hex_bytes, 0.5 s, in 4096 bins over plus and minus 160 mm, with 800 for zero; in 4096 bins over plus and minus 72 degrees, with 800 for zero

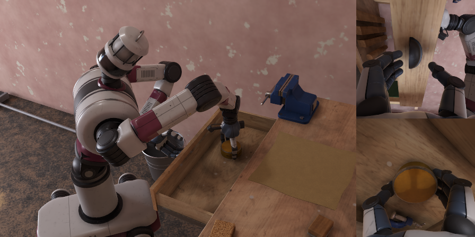R 110 1214 1422, -1 100 0, -16 0 99, 84, tips 0 -52 145, 23 43 146, 0 49 146, -23 44 146. L -107 1190 1436, 86 1 -52, 0 -100 -1, 55, tips 0 37 145, 23 -36 146, 0 -35 146, -23 -36 147. Camera 1240, -6 59 81, 100 10 0

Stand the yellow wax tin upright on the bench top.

88F74C4CD7FE7FF80F7528008107FA8007E07FF8007B77F28007D57FE8008008008008008008EE800800800800800800800800800800800800
